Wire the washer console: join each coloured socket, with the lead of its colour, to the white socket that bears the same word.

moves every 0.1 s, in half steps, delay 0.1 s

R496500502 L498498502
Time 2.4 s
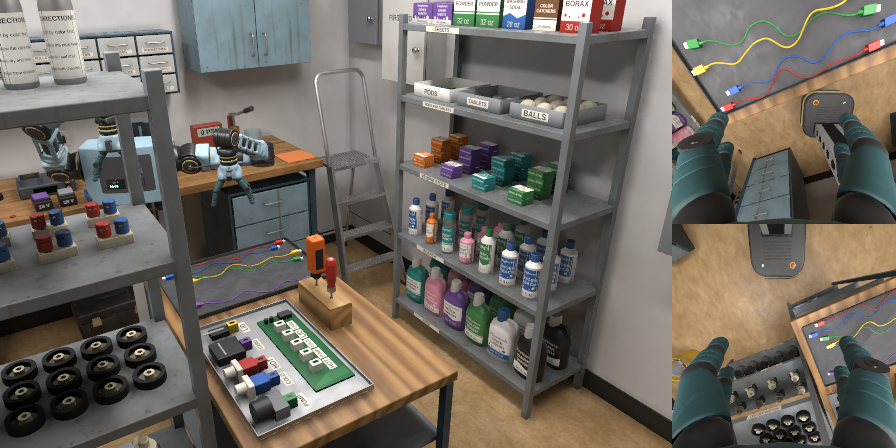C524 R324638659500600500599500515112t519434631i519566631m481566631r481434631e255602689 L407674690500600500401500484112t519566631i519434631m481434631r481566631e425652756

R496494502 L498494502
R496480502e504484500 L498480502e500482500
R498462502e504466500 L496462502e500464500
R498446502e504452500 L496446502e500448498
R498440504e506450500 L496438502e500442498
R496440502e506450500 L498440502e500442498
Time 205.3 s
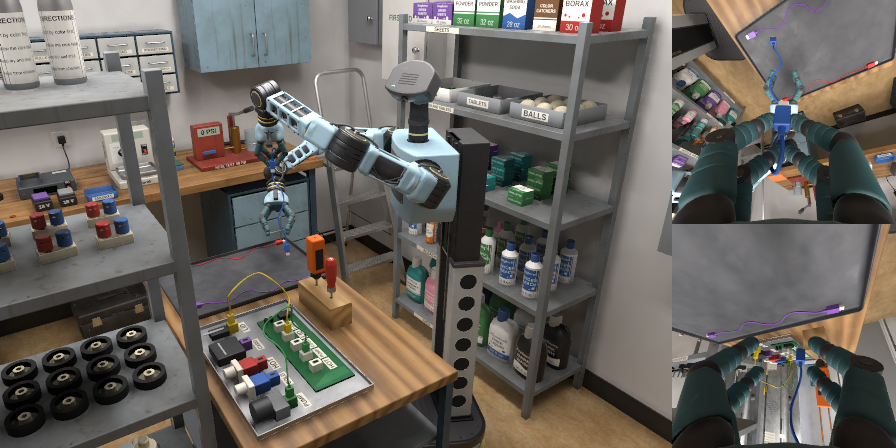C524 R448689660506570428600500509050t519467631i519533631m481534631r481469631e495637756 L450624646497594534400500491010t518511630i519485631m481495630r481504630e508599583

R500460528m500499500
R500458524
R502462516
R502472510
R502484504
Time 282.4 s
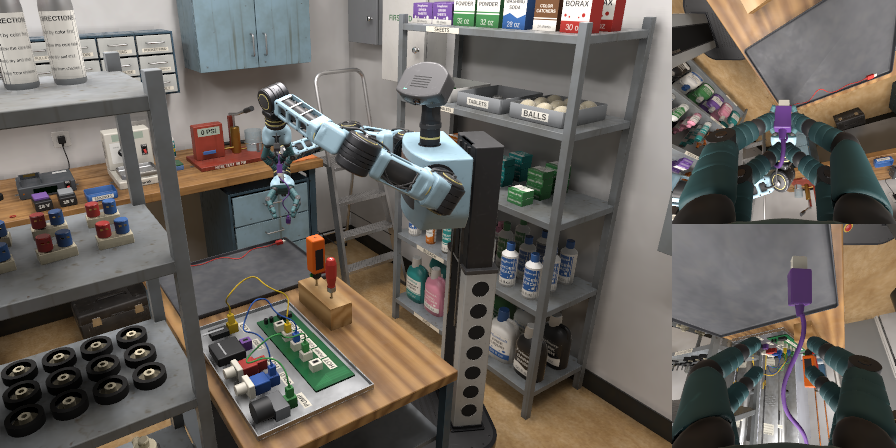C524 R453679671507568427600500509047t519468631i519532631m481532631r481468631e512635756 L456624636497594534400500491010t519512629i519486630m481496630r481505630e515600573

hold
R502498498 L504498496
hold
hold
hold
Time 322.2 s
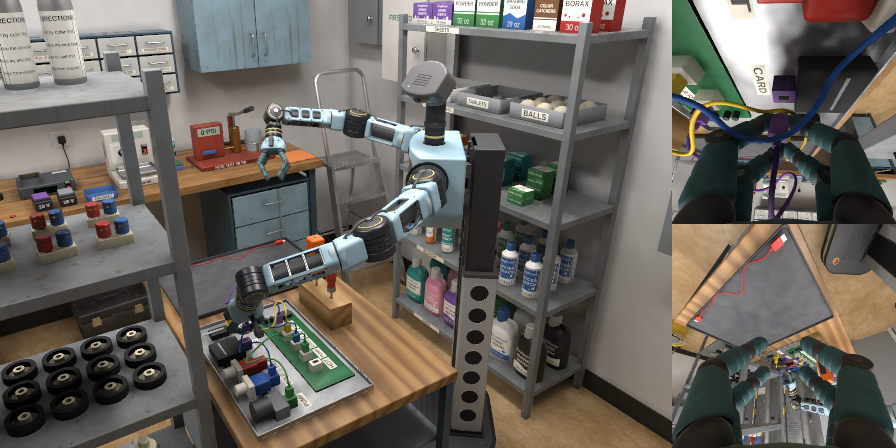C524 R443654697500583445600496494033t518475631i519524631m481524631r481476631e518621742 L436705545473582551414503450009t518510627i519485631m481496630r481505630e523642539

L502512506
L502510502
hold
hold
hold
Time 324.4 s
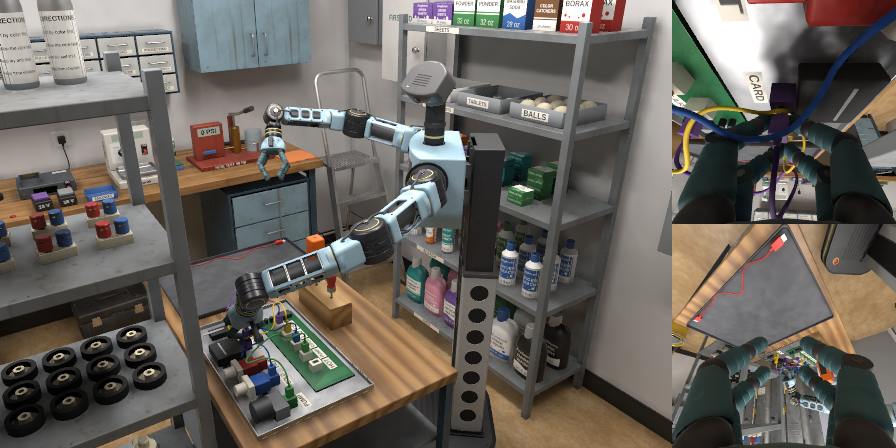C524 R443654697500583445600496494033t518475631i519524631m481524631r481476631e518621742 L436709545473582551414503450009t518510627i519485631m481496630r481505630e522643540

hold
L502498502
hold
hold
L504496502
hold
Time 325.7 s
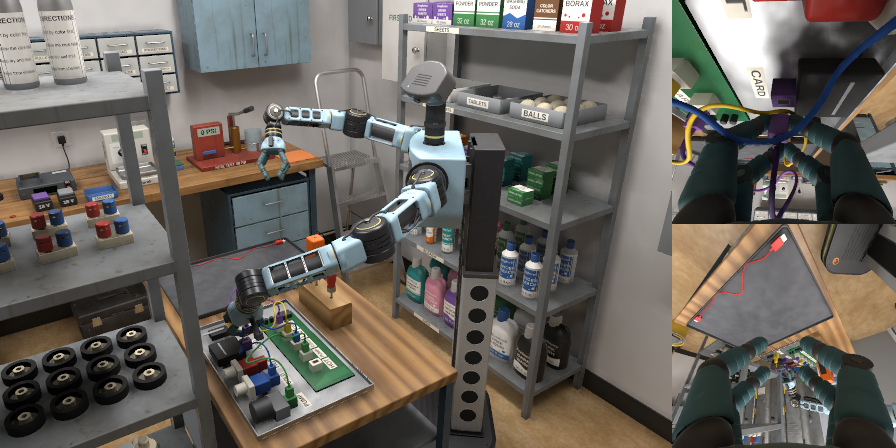C524 R443654697500583445600496494033t518475631i519524631m481524631r481476631e518621742 L436706545473582551414503450009t518510627i519485631m481496630r481505630e522642539

L506470496
L506478496
L506486498
L504492500
hold
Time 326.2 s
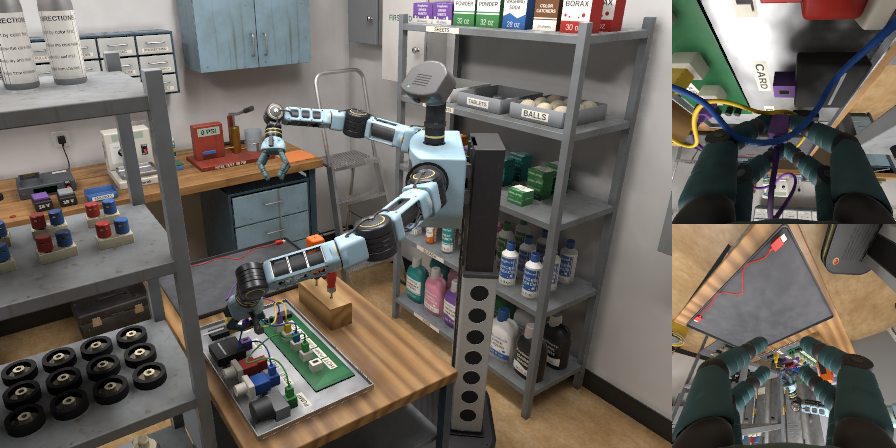C524 R443654697500583445600496494033t518475631i519524631m481524631r481476631e518621742 L437701544473582551414503450009t518510627i519485631m481496630r481505630e524640538

hold
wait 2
L502506504
L502514506
L500520506
L500520508
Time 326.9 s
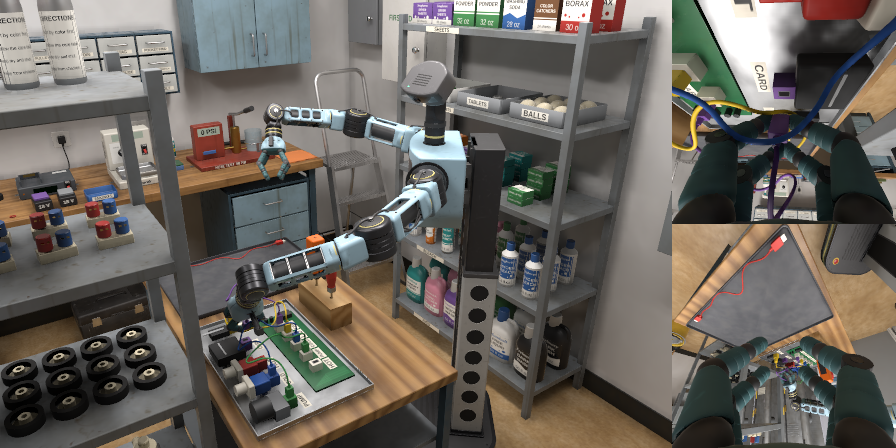C524 R443654697500583445600496494033t518475631i519524631m481524631r481476631e518621742 L437703544473582551414503450009t518510627i519485631m481496630r481505630e523641538

L500518508
L500514508
L502512504
L502510502
L504506502
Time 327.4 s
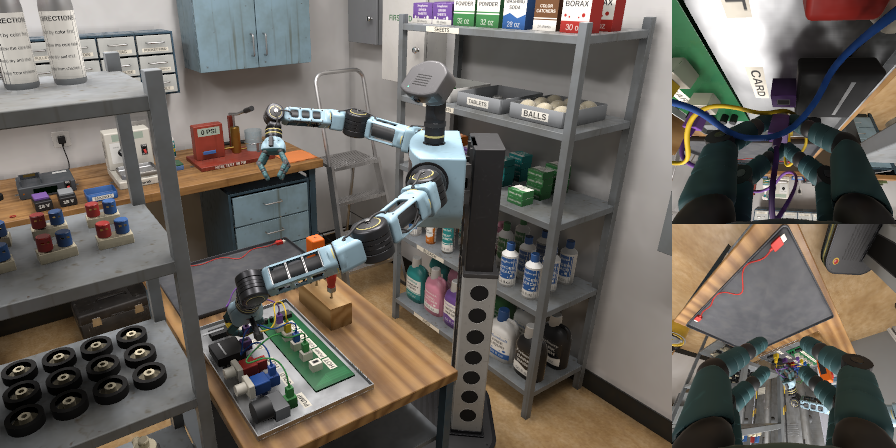C524 R443654697500583445600496494033t518475631i519524631m481524631r481476631e518621742 L436707545473582551414503450009t518510627i519485631m481496630r481505630e522643539

hold
hold
hold
L502502502
L502508502
L502514504e488500510
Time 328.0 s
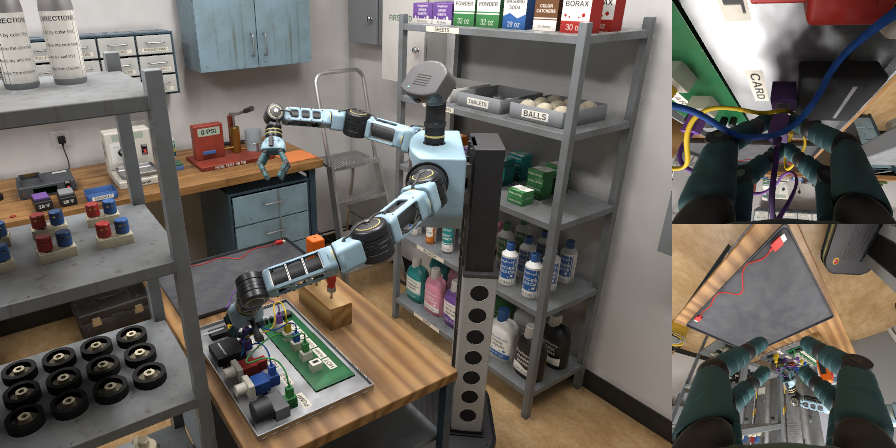C524 R443654697500583445600496494033t518475631i519524631m481524631r481476631e518621742 L436708545473582551414503450009t518510627i519485631m481496630r481505630e522643540

L502516504
L502514502
L504512502
hold
hold
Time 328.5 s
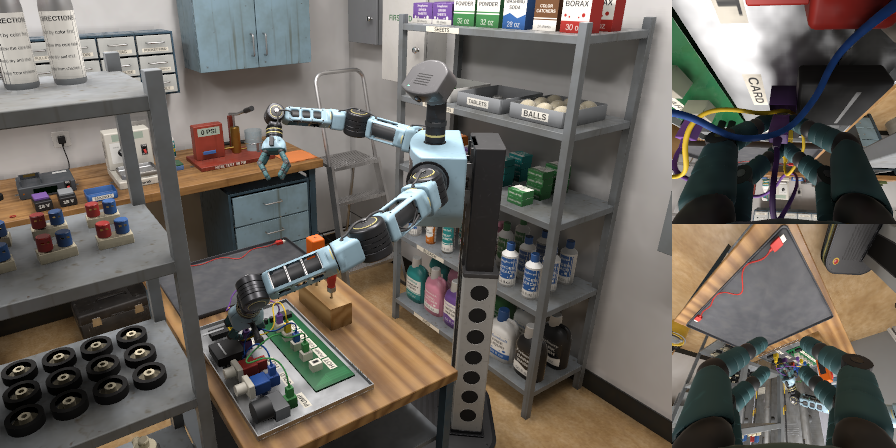C524 R444654697500583445600496494033t518475631i519524631m481524631r481476631e518620742 L436710545473582551414503450009t518510627i519485631m481496630r481505630e520643541

L502502502
L504494502
L504490502
L504488502
L504488500
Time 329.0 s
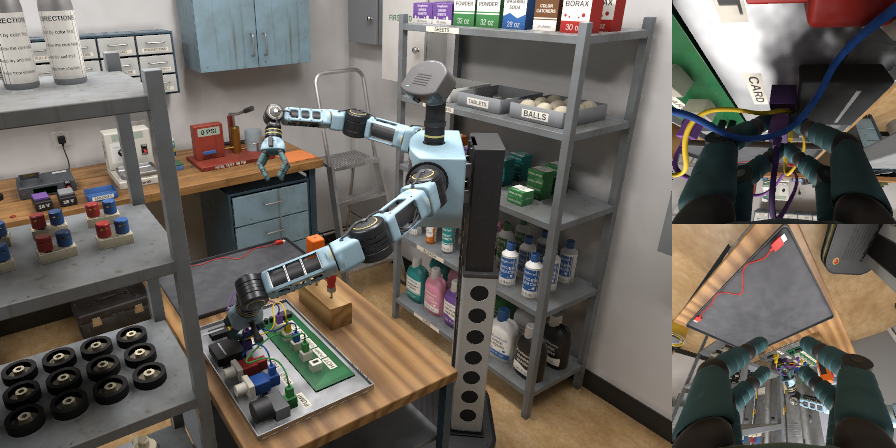C524 R443654697500583445600495494033t518475631i519524631m481524631r481476631e518620742 L436709545474582551414503450009t518510627i519485631m481496630r481505630e521643540

hold
hold
hold
hold
hold
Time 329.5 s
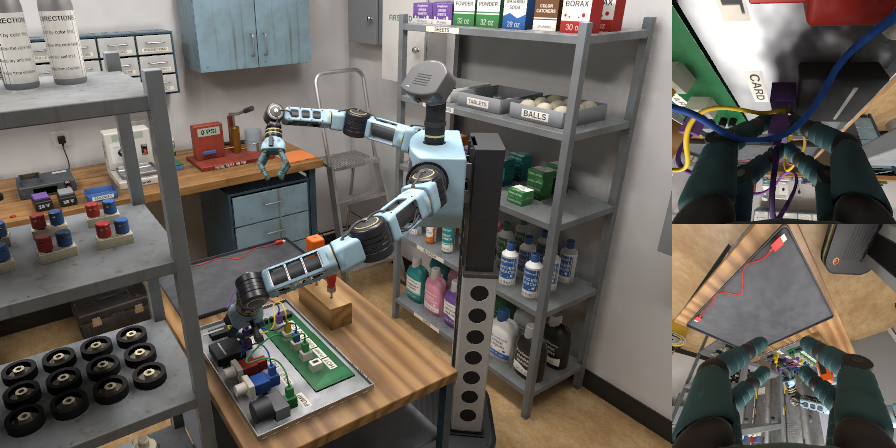C524 R443654697500583445600496494033t518475631i519524631m481524631r481476631e518620742 L436708545473582551414503450009t518510627i519485631m481496630r481505630e521642540

hold
L504492502
L504484502
L504476502
L504472500
L506470498
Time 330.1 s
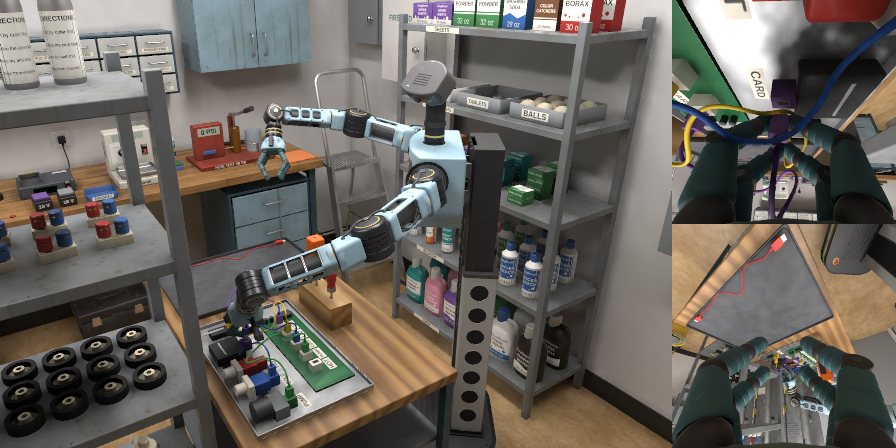C524 R443654697500583445600496494033t518475631i519524631m481524631r481476631e518620742 L436706545473582551414503450009t518510627i519485631m481496630r481505630e522641539

L508470496
L506478496
L504484498
L504492500
hold
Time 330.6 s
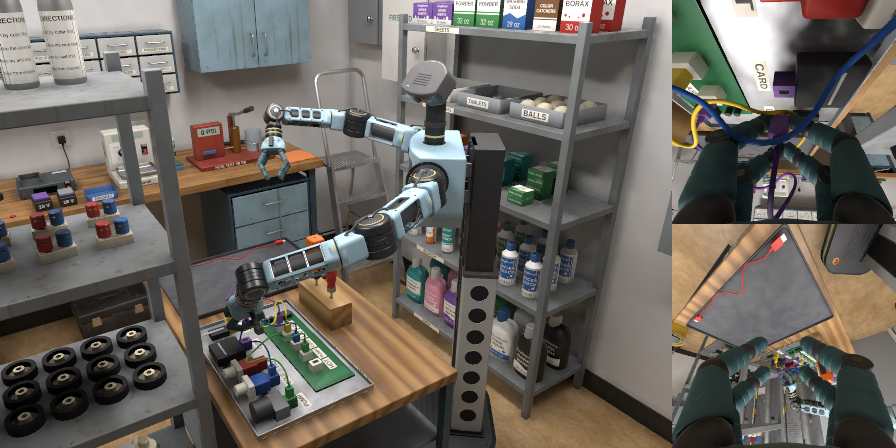C524 R443654697500583445600496494033t518475631i519524631m481524631r481476631e518620742 L437702544473582551414503450009t518510627i519485631m481496630r481505630e523640538

hold
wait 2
L504506504
L502514504
L502520506
L500520508
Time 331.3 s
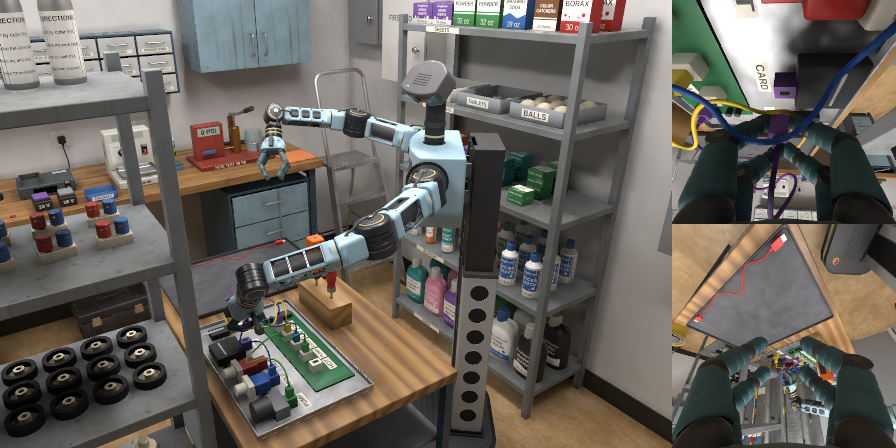C524 R443654697500583445600496494033t518475631i519524631m481524631r481476631e518620742 L437702544473582551414503450009t518510627i519485631m481496630r481505630e523640538

L500518508
L498514508
L500512506
L502510504
L504506502
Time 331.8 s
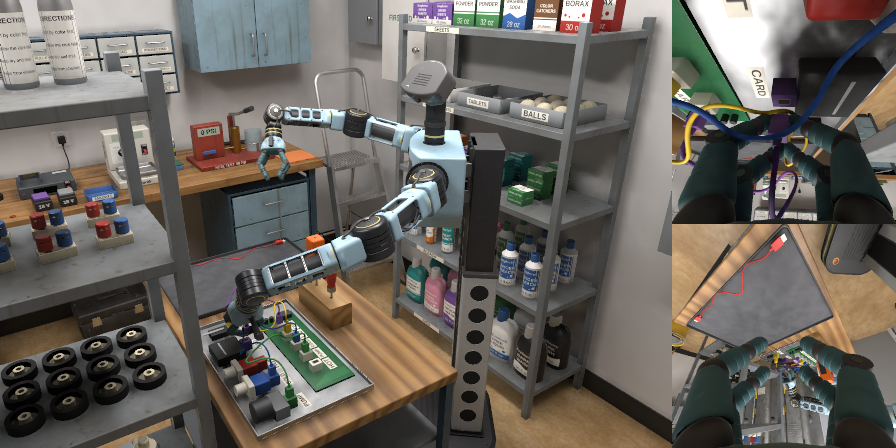C524 R443654697500583445600496494033t518475631i519524631m481524631r481476631e518620742 L436706545473582551414503450009t518510627i519485631m481496630r481505630e522642539

hold
hold
hold
L502502502
L502508502
L502514504
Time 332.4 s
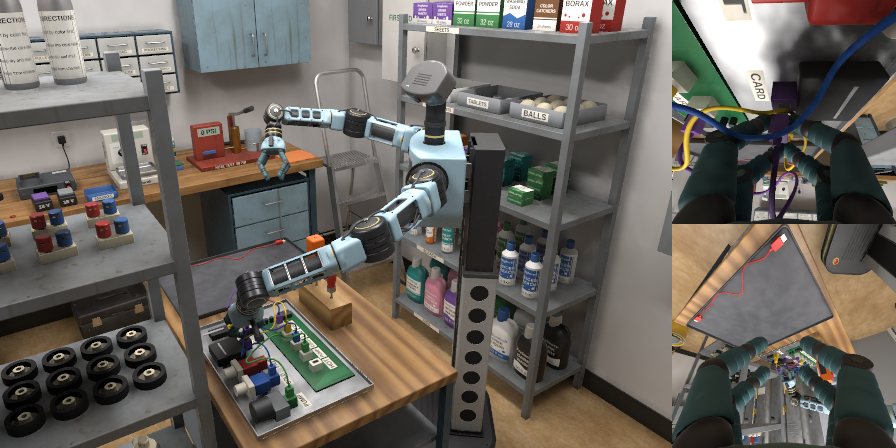C524 R443654697500583445600496494033t518475631i519524631m481524631r481476631e518620742 L436708545473582551414503450009t518510627i519485631m481496630r481505630e522642540

L502516504
L502514504
L504512502
hold
hold
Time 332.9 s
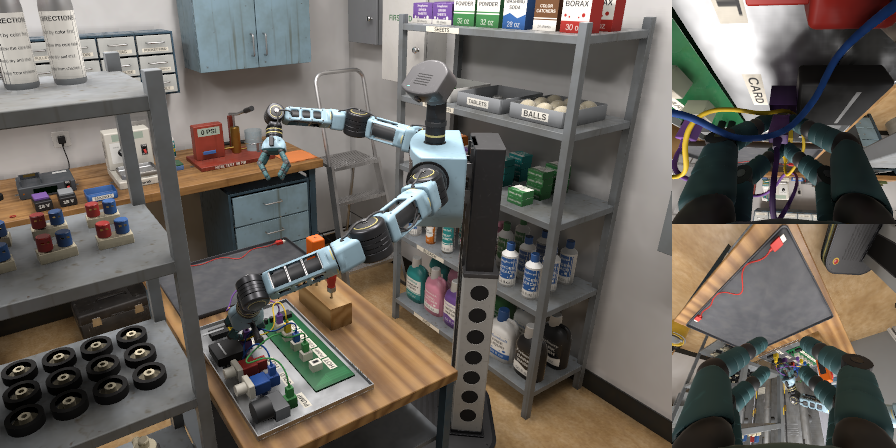C524 R444654697500583445600496494033t518475631i519524631m481524631r481476631e518620742 L436710545473582551414503450009t518510627i519485631m481496630r481505630e521643541

L504502502
L504494502
L504490502
L504488502
hold
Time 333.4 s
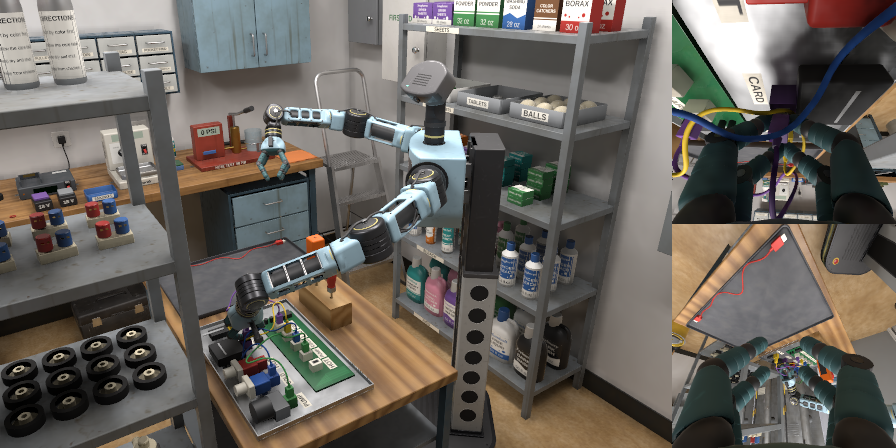C524 R443654697500583445600495494033t518475631i519524631m481524631r481476631e518620742 L436710546474582551414503450009t518510627i519485631m481496630r481505630e521643540

hold
hold
hold
hold
hold
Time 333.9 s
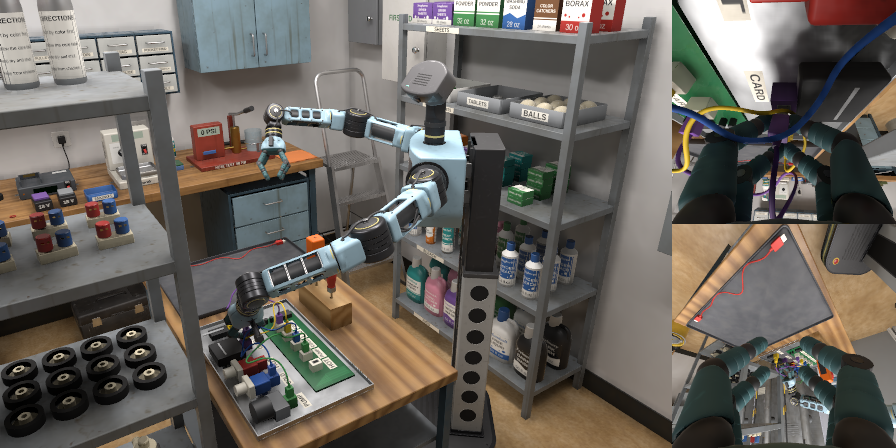C524 R443654697500583445600496494033t518475631i519524631m481524631r481476631e518620742 L436709546473582551414503450009t518510627i519485631m481496630r481505630e522642540

L504490502
L504484502
L504476500
L504472500
L506470498
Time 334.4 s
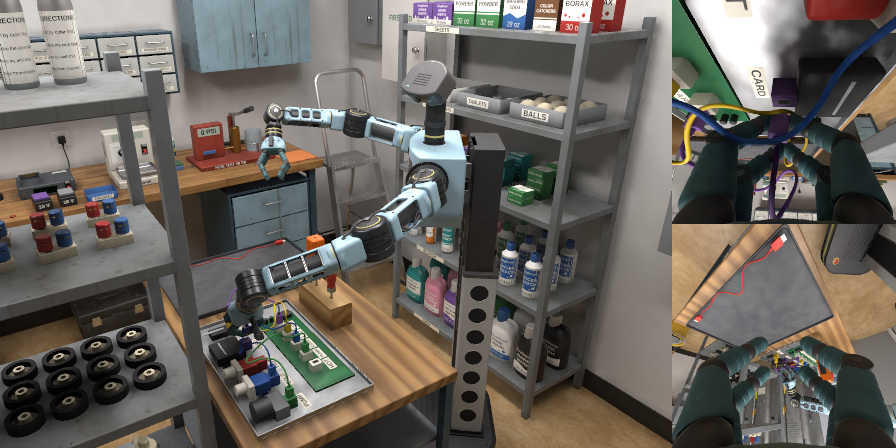C524 R443654697500583445600496494033t518475631i519524631m481524631r481476631e518620742 L436707545473582551414503450009t518510627i519485631m481496630r481505630e522642539

L508470496
L508476496
L506486498
hold
hold
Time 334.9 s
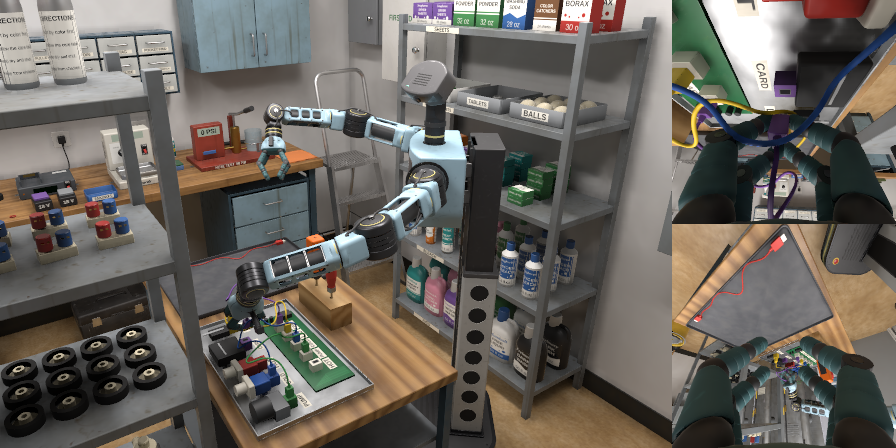C524 R443654697500583445600496494033t518475631i519524631m481524631r481476631e518620742 L437701544473582551414503450009t518510627i519485631m481496630r481505630e524640538

L502496502
hold
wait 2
L504490500
L506480498
L508464496
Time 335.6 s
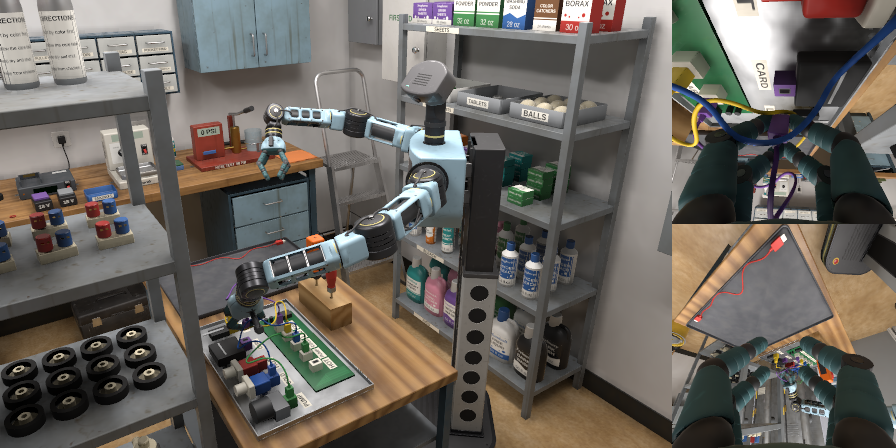C524 R443654697500583445600496494033t518475631i519524631m481524631r481476631e518620742 L437701544473582551414503450009t518510627i519485631m481496630r481505630e524640538

L508452494
L510444494
L510438492
L510436490
L510436488
